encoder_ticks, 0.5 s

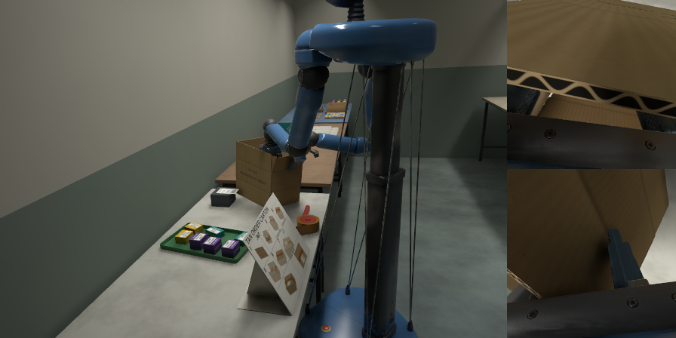R joints -43 -13 115 -33 -72 -18, 438 -39 249, 71 -5 -70, -62 43 -65, 36. L joints -26 22 81 0 -104 -68, 518 1 229, -1 0 -100, 100 -7 -1, 94. Torso joints 831. Base. Camera -818 1428 850, 69 -66 -30, -71 -71 -7
1557,1903,3361,1669,1233,1841,36,1751,2303,2972,2048,862,1276,94,831,0,0,2048

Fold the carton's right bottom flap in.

1562,1812,3571,1846,1046,2045,0,1750,2297,2981,2047,868,1276,94,831,-1,0,2048
